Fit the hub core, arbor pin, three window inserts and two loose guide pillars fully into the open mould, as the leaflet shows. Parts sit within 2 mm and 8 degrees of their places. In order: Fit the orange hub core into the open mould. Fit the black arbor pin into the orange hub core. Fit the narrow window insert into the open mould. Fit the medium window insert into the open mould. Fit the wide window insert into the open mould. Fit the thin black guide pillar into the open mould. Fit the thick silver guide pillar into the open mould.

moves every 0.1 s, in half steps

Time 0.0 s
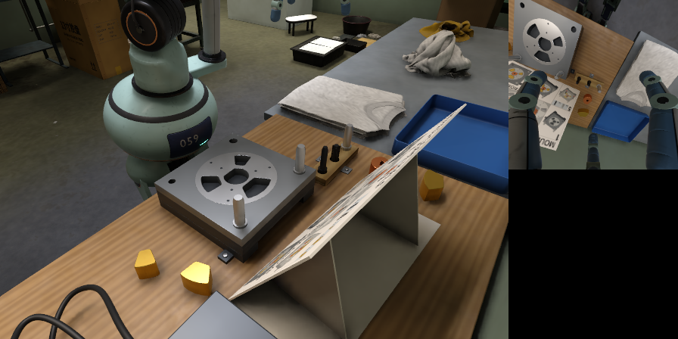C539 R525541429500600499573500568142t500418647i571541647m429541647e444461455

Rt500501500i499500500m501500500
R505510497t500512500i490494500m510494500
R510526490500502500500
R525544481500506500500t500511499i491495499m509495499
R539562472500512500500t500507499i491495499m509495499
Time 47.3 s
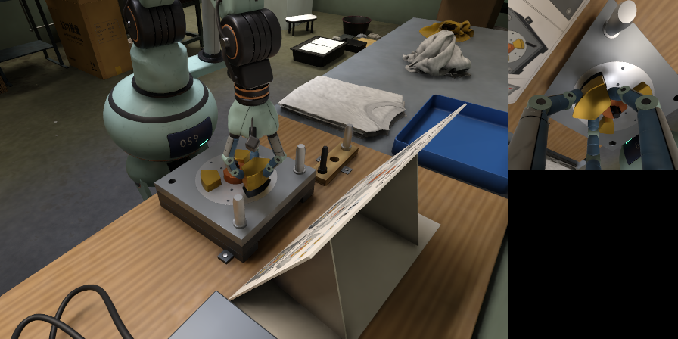C539 R498604378500600500413500550044t500473646i527516646m473516646e468473425

R500522498
R500516500
R500512500
R500510500
R500506500
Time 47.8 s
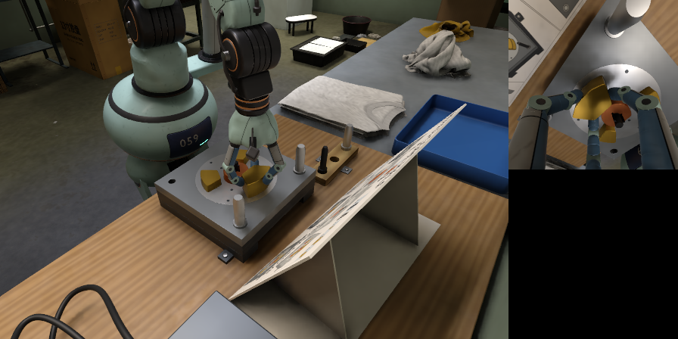C539 R498608378500600500413500550044t500474646i527516646m473516646e470476422

hold
hold
hold
R500502500
R500510500
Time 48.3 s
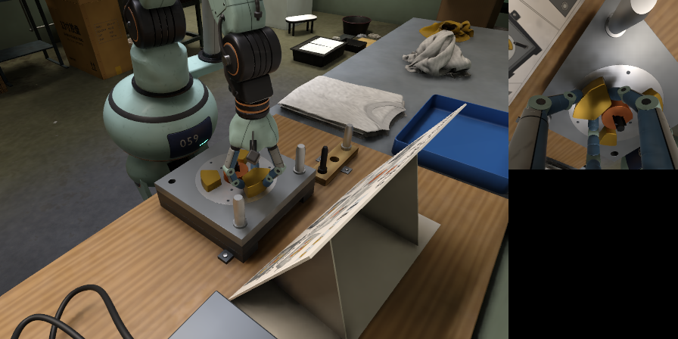C539 R498610378500600500413500550044t500474646i527516646m473516646e470476421

R500514500
R500514500t500519492i473485487m527484487
Rt500507498i490494497m510494497
R500498500t500499500i501500500m499500500
R500498500t500497500i503502500m498502500
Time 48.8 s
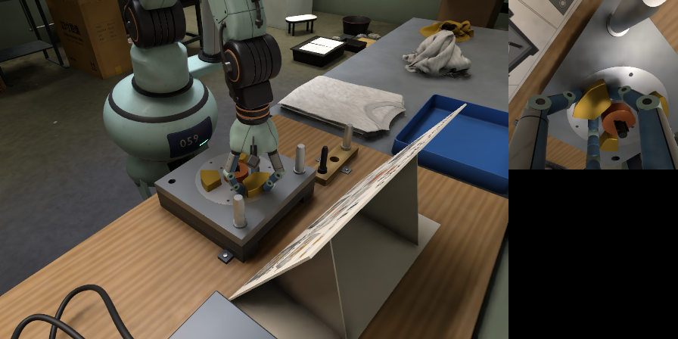C539 R498612378500600500413500550048t500472646i529517647m471517647e471478419

Rt500496500i504502500m496502500
Rt500487500i509505500m491505500
Ri507504500m492504500
Ri504502500m496502500
hold
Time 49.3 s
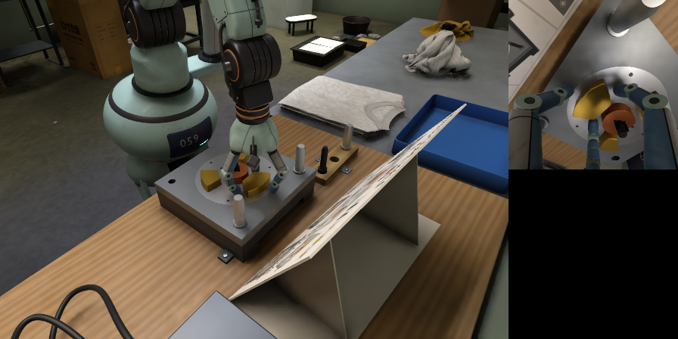C539 R498612378500600500413500550068t500458646i537521647m463521647e471478419

hold
R500502500
hold
hold
R500472500
R500442500
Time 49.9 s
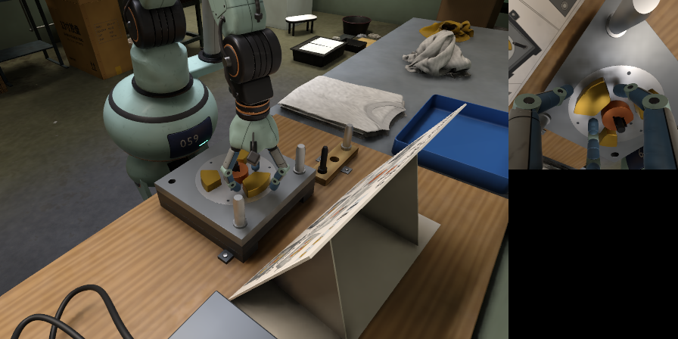C539 R498608377500600500413500550068t500458646i537521647m464521647e470477420

R498430502
R500436502
R500460500
hold
R500500498
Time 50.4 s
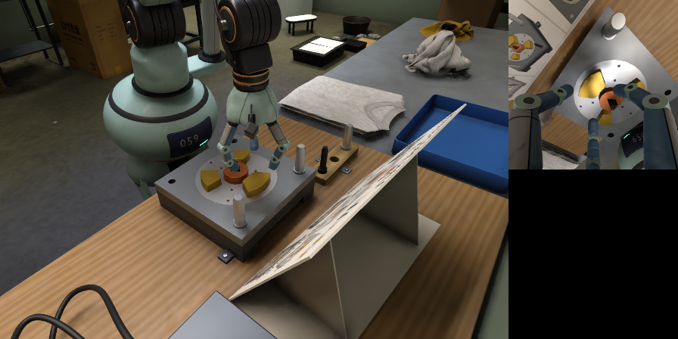C539 R498597378500600499413500550068t500458646i537521647m464521647e465471428

hold
B499499500
B492495500
B480488500
B472483500
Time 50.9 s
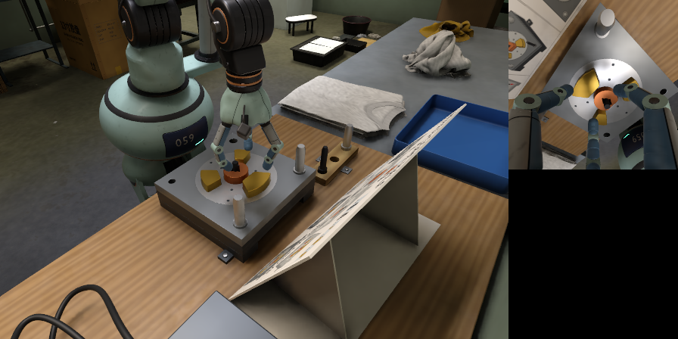C539 R493597379499600500413500550068t500458646i537521647m464521647e461471429

B474484499
B486491499
hold
hold
hold
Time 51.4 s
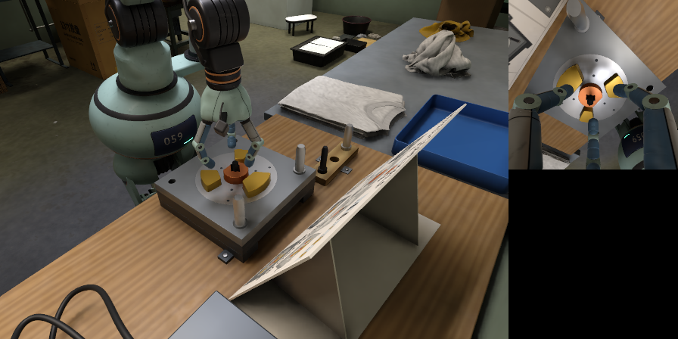C539 R486597381500600500413500550068t500458646i537521647m464521647e453471431

hold
hold
hold
R505490505t500503501i497498500m503498500
R511482517500498500500t500511501i489494500m511494500
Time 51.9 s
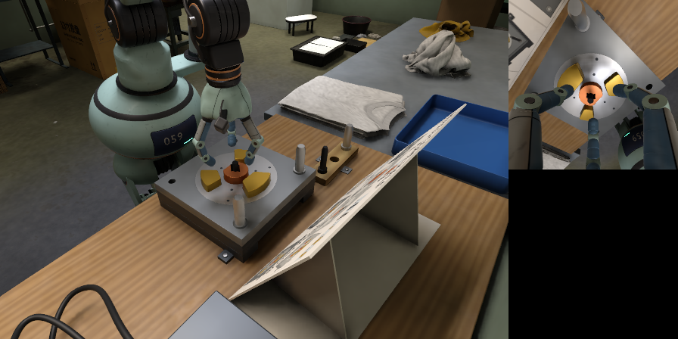C539 R487595381500600499413500550065t500460647i535520647m465520647e453471432

R523490536500492500500t500512500
R540502552500488500500t500513500i489494500m511494500
R555508564500478500500t500504499i496498499m504498499
R567510568502470500500t500512496i486492494m514492494
R577508566502460500500t500504499i496498499m504497499
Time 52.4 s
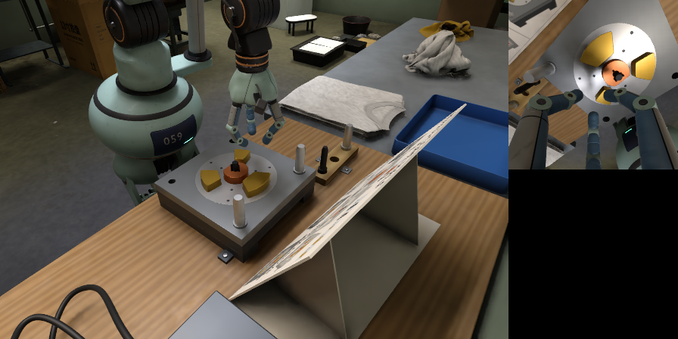C539 R500596397499600500405499532030t500477645i519511644m481511644e456470437

R582502557500452498500t500512496i486492494m514492494
R589500551500446498500t500498502i502501503m498501503
R593498541502446498500t500504499i495497499m505497499
R597500526502454498500t500496502i505503503m495503503
R600504510500462498500t500497502i504502502m496502502
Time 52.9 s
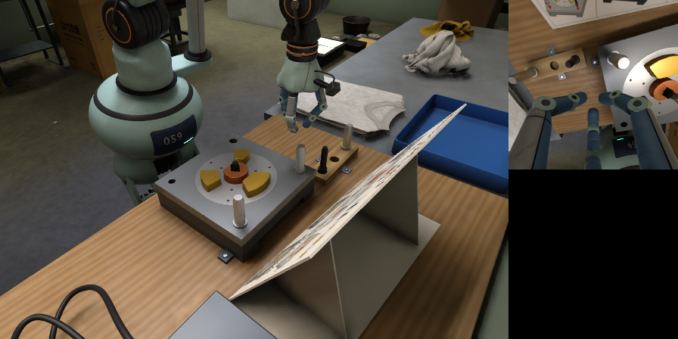C539 R525596407500600500401500487022t500480645i516510645m484509645e467474438

R592516494500472498500t500496502m495503502
R576526482500482498500
R549530482500490500500
R523528489
R505516495500498498500
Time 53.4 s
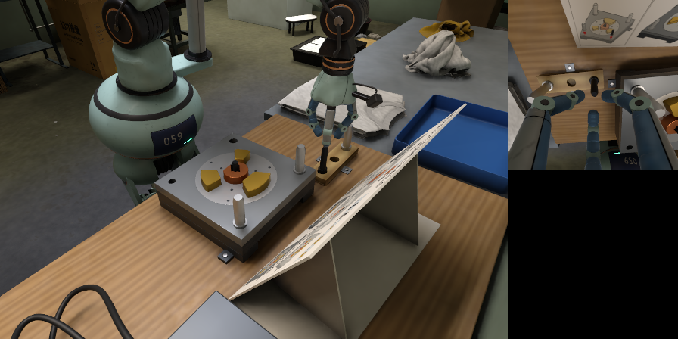C539 R539603404499600500403499474030t500477647i520511646m480512646e480484434

hold
hold
hold
R498520502
R496538501
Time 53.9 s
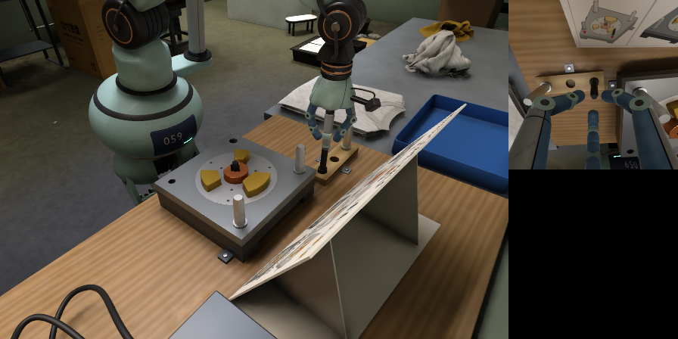C539 R539606405500600500403500474030t500477647i520511646m480512646e481484433

R496542499
R498538498t500505500i496498500m504498500
R500536500
R500532500t500505500i496498500m504498500
R500520500t500505500i496497500m504498500
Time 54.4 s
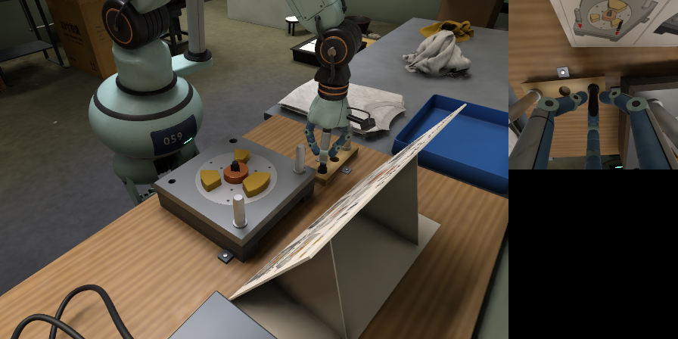C539 R539616404500600500403500474021t500482647i516509646m484510646e485489431

R500508500t500505500i496497500m504498500
Rt500505500i496497500m504498500
Rt500505500i496498500m504497500
Rt500505500i495498500m504497500
Rt500505498i494497497m505497497
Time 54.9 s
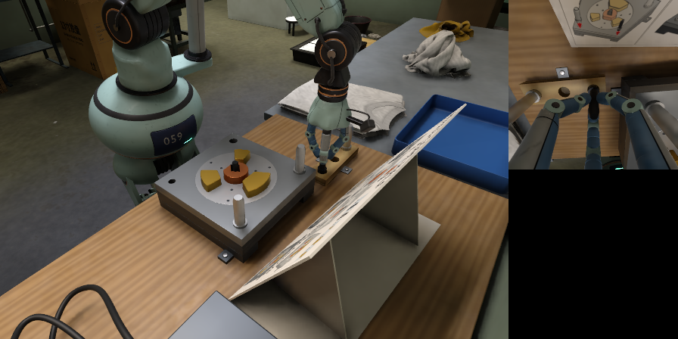C539 R539616404500600500403500474012t500488648i512507648m487508647e485490431

Rt500514492i482489488m517490489
Rt500522485i472483477m528484478
Rt500525483i470482474m531482475
Rm530483475
R500496500
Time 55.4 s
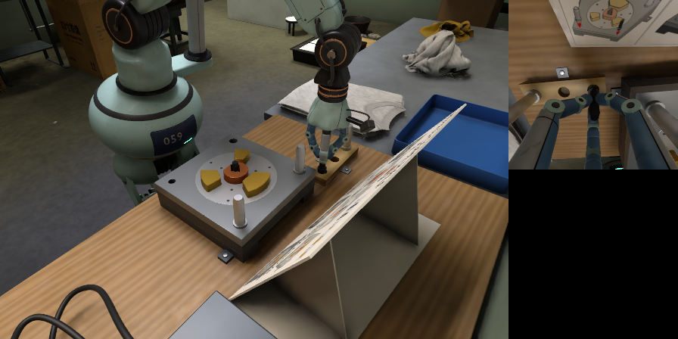C539 R539616404500600500403500474008t500490646i511506646m489507646e486490431

R500482500t500523485
R498464500
R494448501
R483440502
R456438503
